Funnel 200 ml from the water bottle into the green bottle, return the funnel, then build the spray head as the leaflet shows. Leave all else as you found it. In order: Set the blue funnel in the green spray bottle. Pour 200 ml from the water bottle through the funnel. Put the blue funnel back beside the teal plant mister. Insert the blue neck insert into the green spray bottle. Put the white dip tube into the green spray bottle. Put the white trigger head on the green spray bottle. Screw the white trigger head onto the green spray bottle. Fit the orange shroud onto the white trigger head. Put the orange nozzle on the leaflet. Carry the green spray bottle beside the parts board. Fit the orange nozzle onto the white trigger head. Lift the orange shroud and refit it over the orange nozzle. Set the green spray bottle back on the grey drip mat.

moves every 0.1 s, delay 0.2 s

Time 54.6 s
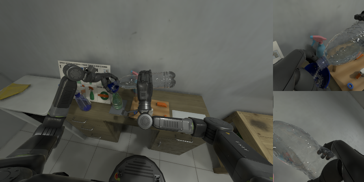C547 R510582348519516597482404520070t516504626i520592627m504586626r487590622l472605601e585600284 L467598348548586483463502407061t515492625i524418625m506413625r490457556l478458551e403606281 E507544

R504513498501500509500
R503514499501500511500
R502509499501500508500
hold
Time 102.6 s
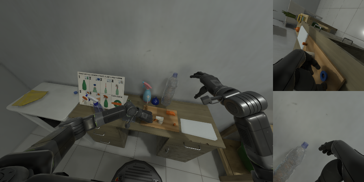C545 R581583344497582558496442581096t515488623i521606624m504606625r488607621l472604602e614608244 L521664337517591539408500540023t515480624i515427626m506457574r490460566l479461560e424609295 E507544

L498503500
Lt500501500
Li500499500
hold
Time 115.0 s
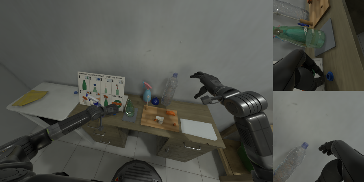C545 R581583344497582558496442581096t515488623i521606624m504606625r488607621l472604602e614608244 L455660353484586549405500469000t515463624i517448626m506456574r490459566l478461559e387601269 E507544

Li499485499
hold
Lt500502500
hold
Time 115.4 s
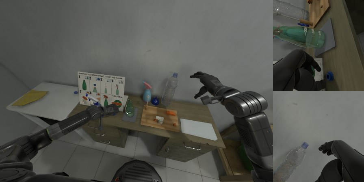C545 R581583344497582558496442581096t515488623i521606624m504606625r488607621l472604602e614608244 L455661353484586549405500469015t515474624i515432625m506456574r490459566l478461559e387601269 E507544

hold
hold
L499501501
L498505502
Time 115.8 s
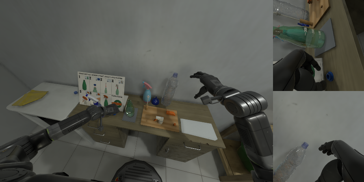C545 R581583344497582558496442581096t515488623i521606624m504606625r488607621l472604602e614608244 L455661353484586549405500469016t515475624i515432625m506456574r490459566l478461559e387601269 E507544

L498508502
L499510502500501501500
L500509501
L500508501
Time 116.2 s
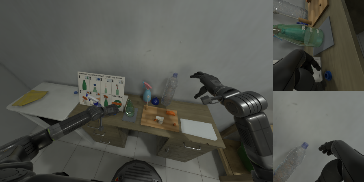C545 R581583344497582558496442581096t515488623i521606624m504606625r488607621l472604602e614608244 L454664354484586549405500469016t515475624i515432625m506456574r490459566l478461559e387601270 E507544

L500507500
L499506499
hold
L500501500
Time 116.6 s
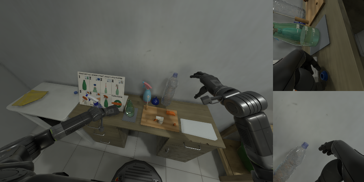C545 R581583344497582558496442581096t515488623i521606624m504606625r488607621l472604602e614608244 L454667354484586549405499470016t515475624i515432625m506456574r490459566l478461559e388602270 E507544

hold
hold
hold
Lt500495500i499503500
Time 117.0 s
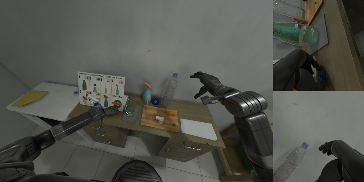C545 R581583344497582558496442581096t515488623i521606624m504606625r488607621l472604602e614608244 L454667354484586549405499470016t515475624i515432625m506456574r490459566l478461559e388603270 E507544

Lt500494500i499504500
Lt500494500i500504500
Lt500495500i500505500
Lt500495500i500505500
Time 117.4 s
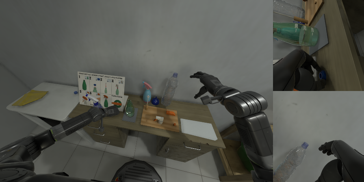C545 R581583344497582558496442581096t515488623i521606624m504606625r488607621l472604602e614608244 L454667354484586549405499470009t515469625i515435625m506457574r490459566l478461559e388603270 E507544

Lt500500499i500503500
Lt501496499i501504499m500500499
Lt501494498i501505498m500500497r500500497l501500498
Lt501492498i501506498
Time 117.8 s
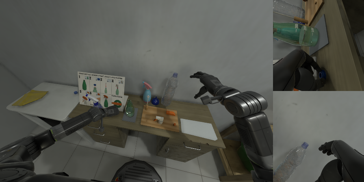C545 R581583344497582558496442581096t515488623i521606624m504606625r488607621l472604602e614608244 L454667354484586549405500470007t515468624i515437626m506457574r490459566l478461559e388603270 E507544

Lm500500497r500500497l501500497
Lm500500497r500500497
Lt500494499m500500497l500500498
hold
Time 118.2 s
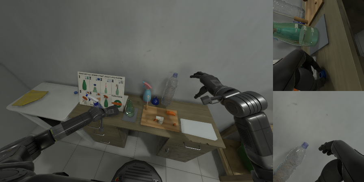C545 R581583344497582558496442581096t515488623i521606624m504606625r488607621l472604602e614608244 L454667354484586549405499470005t515467624i516437625m506456570r490459562l479461556e388603270 E507544

Lm500500497r500499498l500499498
L501499497
L501499494
L501499490
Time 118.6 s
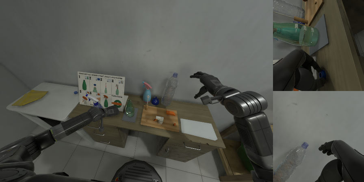C545 R581583344497582558496442581096t515488623i521606624m504606625r488607621l472604602e614608244 L454667353484586549405499470006t515467625i516437625m506456567r490459560l479460554e388603270 E507544

L501499488
L502499486
L502500486
L502500486
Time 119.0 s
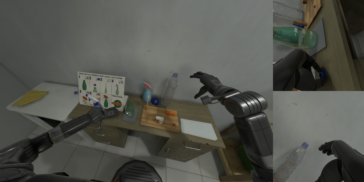C545 R581583344497582558496442581096t515488623i521606624m504606625r488607621l472604602e614608244 L455667350484586549405500470005t515467625i516437625m506456566r490459559l479460554e387603267 E507544

L502500487
L502499489t502494498
L502499491
hold
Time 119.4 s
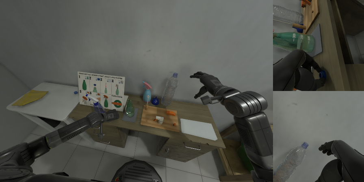C545 R581583344497582558496442581096t515488623i521606624m504606625r488607621l472604602e614608244 L456667344484586549405499470005t515467625i516437625m506456566r490459559l479460554e386604263 E507544

L500500498
hold
hold
L500498500
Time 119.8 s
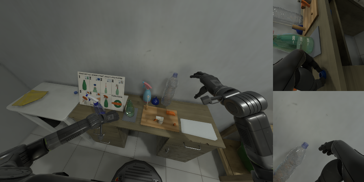C545 R581583344497582558496442581096t515488623i521606624m504606625r488607621l472604602e614608244 L456667342484586549405499470005t516467624i516437625m506456566r490459559l479460554e386604262 E507544

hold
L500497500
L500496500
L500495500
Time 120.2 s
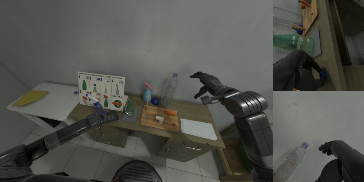C545 R581583344497582558496442581096t515488623i521606624m504606625r488607621l472604602e614608244 L456667342484586549405499470005t516467624i516437625m506456566r490459559l479460554e386603262 E507544

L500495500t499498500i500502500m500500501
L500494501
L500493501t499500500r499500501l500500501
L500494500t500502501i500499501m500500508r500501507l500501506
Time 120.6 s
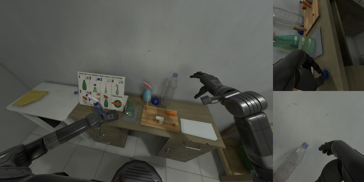C545 R581583344497582558496442581096t515488623i521606624m504606625r488607621l472604602e614608244 L456665342484586549405500470000t515463623i516441625m506456567r490459559l479460554e385603262 E507544

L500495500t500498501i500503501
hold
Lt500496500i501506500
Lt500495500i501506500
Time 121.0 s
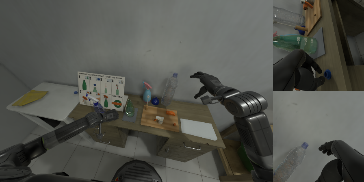C545 R581583344497582558496442581096t515488623i521606624m504606625r488607621l472604602e614608244 L456663342484586549405499470000t515462624i516442626m506457574r490460566l479461559e385602263 E507544

L500499500499498499500t500505500i500497500
L500498501496492496500t500512500i499490499
L501497502493485493500t500517500i499484499
L500495502490480491500t500516500i499483500
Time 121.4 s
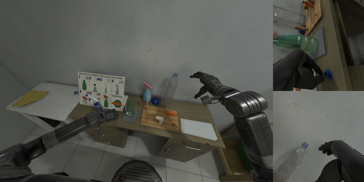C545 R581583344497582558496442581096t515488623i521606624m504606625r488607621l472604602e614608244 L456663342484587546406501465000t515465625i516442626m506456574r490460566l479461560e385603262 E507544

L500495502488477490500i499489500
L500495503488476490500
L500496503488475489500
L500495503489476489500
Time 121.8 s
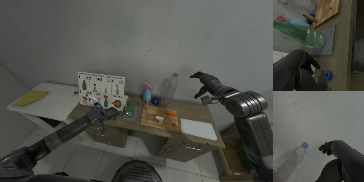C545 R581583344497582558496442581096t515488623i521606624m504606625r488607621l472604602e614608244 L456661343485595527422505438024t515480625i515426625m506456575r490460566l479461560e389608261 E507544

L499495503489476490500
L499496502490479491500
L499497501491482492500
L499498501493486494500
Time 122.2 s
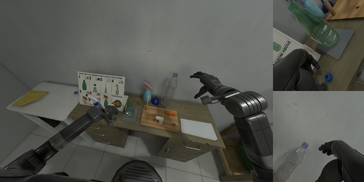C545 R581583344497582558496442581096t515488623i521606624m504606625r488607621l472604602e614608244 L456660343494599509447504416024t515480625i515426625m506456575r490460566l479461560e395613260 E507544

L499498501495489496500
L500499501497494498500
L500499500
hold
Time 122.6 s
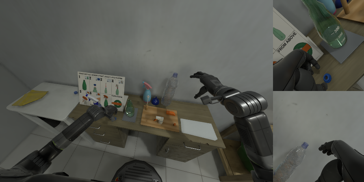C545 R581583344497582558496442581096t515488623i521606624m504606625r488607621l472604602e614608244 L456659343500600500461500408024t515480625i515426625m506456575r490460566l479461560e397616260 E507544

hold
hold
Lt500502500i500497501
Lt500510501i500488501
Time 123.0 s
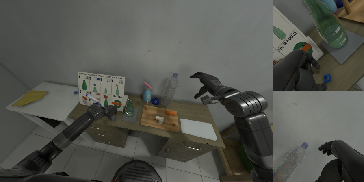C545 R581583344497582558496442581096t515488623i521606624m504606625r488607621l472604602e614608244 L456659343500600500461500408024t515480625i515426625m506456575r490460566l479461560e397616260 E507544

Lt500521501i500478501
Lt500527499i500475498
Lt500522497i500482497
hold
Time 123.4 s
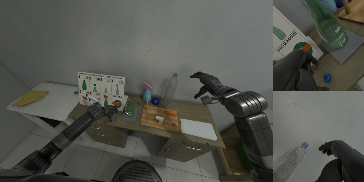C545 R581583344497582558496442581096t515488623i521606624m504606625r488607621l472604602e614608244 L456659343500600500461500408049t515496626i515407627m506456575r490460566l479461560e397616260 E507544

Lt500504499
hold
hold
Lt500499501i500505502
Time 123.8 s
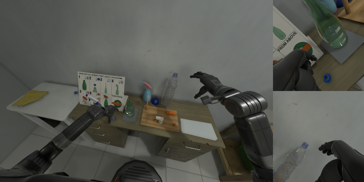C545 R581583344497582558496442581096t515488623i521606624m504606625r488607621l472604602e614608244 L456659343500600500461500408072t515512623i515395624m506456575r490460566l479461560e397616260 E507544

Lt500494502i500511502
Lt500489501i500515500
Lt500486500i500512496
Lt500489498i500510490
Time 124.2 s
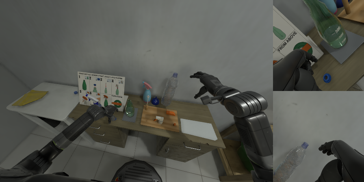C545 R581583344497582558496442581096t515488623i521606624m504606625r488607621l472604602e614608244 L456659343500600500461500408060t515506625i515407626m506456575r490460566l479461560e397616260 E507544

Lt500491493i501511484
Lt500489486i501510487
Lt500490485i501508493
Lt501490489i501503498
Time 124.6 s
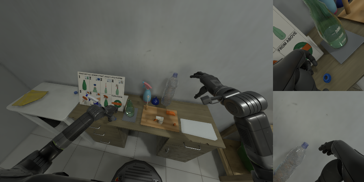C545 R581583344497582558496442581096t515488623i521606624m504606625r488607621l472604602e614608244 L456659343500600500461500408036t516490617i516422610m506456575r490460566l479461560e397616260 E507544

Lt500496495i500503499
Lt500497498
Li500501500
Lt500497499i500503499m500500497r500500498l500500498
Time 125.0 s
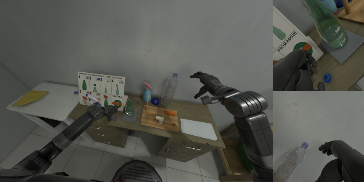C545 R581583344497582558496442581096t515488623i521606624m504606625r488607621l472604602e614608244 L456659343500600500461500408025t516482607i516427607m506456575r490460566l479461560e397616260 E507544

Lt501498500i500500501m499500500r499500500l500501500
Li500502500m500500499r500500499
Li500499500m500500501r500500501
Li500499500
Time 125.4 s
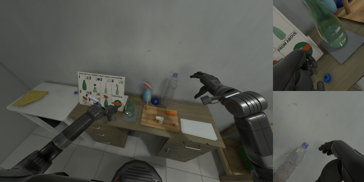C545 R581583344497582558496442581096t515488623i521606624m504606625r488607621l472604602e614608244 L456659343500600500461500408022t516479606i517428608m506456574r490460566l478461559e397616260 E507544

Lm500500501
L500501500
L499507501
L499514501
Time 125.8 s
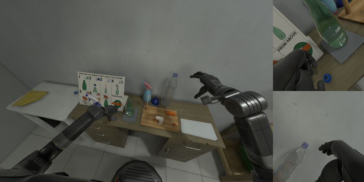C545 R581583344497582558496442581096t515488623i521606624m504606625r488607621l472604602e614608244 L456659343500600500461500408022t517479606i517427608m506456574r490460566l478462560e397616260 E507544

L499517501
L499517501
L499515501
L499513500
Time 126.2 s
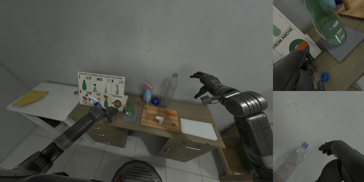C545 R581583344497582558496442581096t515488623i521606624m504606625r488607621l472604602e614608244 L456666343500600500461500408022t517479606i517427608m506456574r490460566l478462560e399617259 E507544

L500510500
L500507500
L500504500
hold
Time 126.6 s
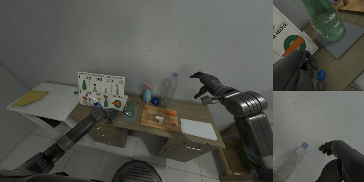C545 R581583344497582558496442581096t515488623i521606624m504606625r488607621l472604602e614608244 L456670344500600500461500408022t517479606i517427608m506456574r490460566l478462560e400618258 E507544

hold
hold
hold
hold
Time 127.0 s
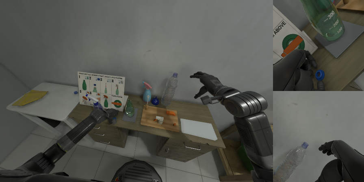C545 R581583344497582558496442581096t515488623i521606624m504606625r488607621l472604602e614608244 L455671344500600500461500408022t517479606i517427608m506456574r490460566l478462560e400618258 E507544

L499500500
L499501500
hold
hold
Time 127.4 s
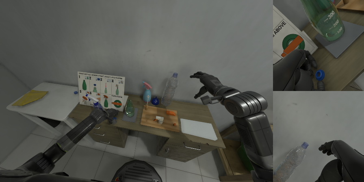C545 R581583344497582558496442581096t515488623i521606624m504606625r488607621l472604602e614608244 L455671344500600500461500408022t517479606i517427608m506456574r490460566l478462560e400618258 E507544

L501500500
hold
hold
hold
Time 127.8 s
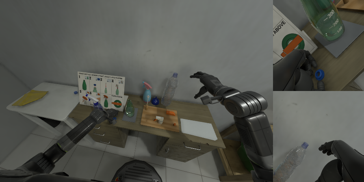C545 R581583344497582558496442581096t515488623i521606624m504606625r488607621l472604602e614608244 L456671344500600500461500408022t517479606i517427608m506456574r490460566l478462560e400618258 E507544

hold
L499500500
L499501500
hold
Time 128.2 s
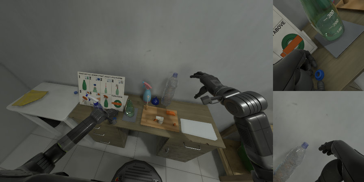C545 R581583344497582558496442581096t515488623i521606624m504606625r488607621l472604602e614608244 L455671344500600500461500408022t517479606i517427608m506456574r490460566l478462560e400618258 E507544

L500501500
L500501500
L500501500
hold
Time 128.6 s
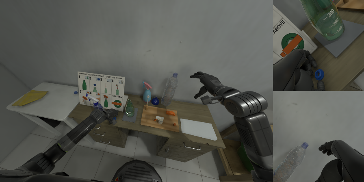C545 R581583344497582558496442581096t515488623i521606624m504606625r488607621l472604602e614608244 L455672344500600500461500408022t517479606i517427607m506456574r490460566l478462560e400618258 E507544

hold
Lt500496500i500503500
Lt500495500i500505500
hold
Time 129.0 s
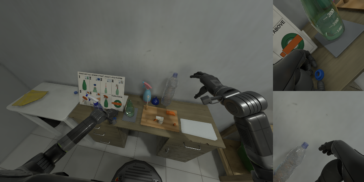C545 R581583344497582558496442581096t515488623i521606624m504606625r488607621l472604602e614608244 L455672344500600500461500408021t517478606i517428607m506456574r490460566l478462560e400618258 E507544

Li500504501
Lt500498500i500504501
L500501500i501504501
Lt501497500i501505500
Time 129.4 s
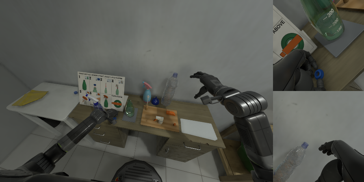C545 R581583344497582558496442581096t515488623i521606624m504606625r488607621l472604602e614608244 L455672344500600500461500408014t517474606i517433607m506456574r490460566l478462560e400618258 E507544

Lt501498500i501505500
Lt501499499i500501499m500500499r500500499
L499501499t500497498i500503498m500500497r500500497l501499498
hold
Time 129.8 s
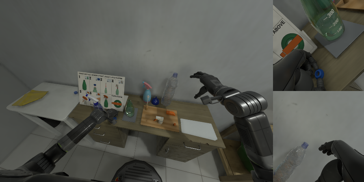C544 R581583344497582558496442581096t515488623i521606624m504606625r488607621l472604602e614608244 L455672344500600500461500408012t517473607i518436608m506456574r490460566l478462560e400618258 E507544

L500500500t500498499m500500497r500500497l501499497
Lm500500497r500500497
hold
Lm500500497r500500497l500500498
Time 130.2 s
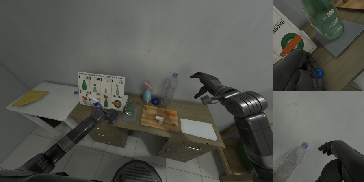C545 R581583344497582558496442581096t515488623i521606624m504606625r488607621l472604602e614608244 L455672344500600500461500408011t517472606i518435607m506456570r490460562l479460556e400618258 E507544

hold
Lm500500497r500499497l500500498
hold
Lm500499498l500499498
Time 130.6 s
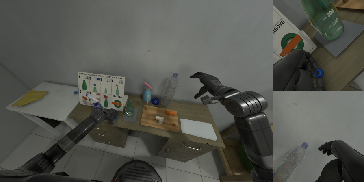C545 R581583344497582558496442581096t515488623i521606624m504606625r488607621l472604602e614608244 L455672344500600500461500408011t517472606i518435607m506456567r490460559l479460554e400618258 E507544

hold
L500498500r499499499l500499499
L500495500
L499492500
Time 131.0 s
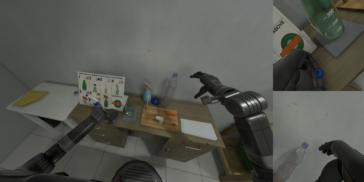C545 R581583344497582558496442581096t515488623i521606624m504606625r488607621l472604602e614608244 L456672344500600500461500408012t517472606i518435607m506455565r490459558l478459552e400618258 E507544

L499490501
L500490501
L501490500
L500492500
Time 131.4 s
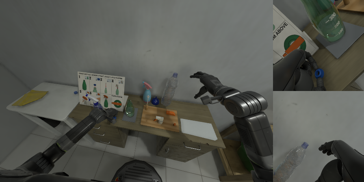C545 R581583344497582558496442581096t515488623i521606624m504606625r488607621l472604602e614608244 L455669344500600500461500408012t517472606i518435607m506455565r490458557l478459552e399617258 E507544

hold
hold
hold
hold
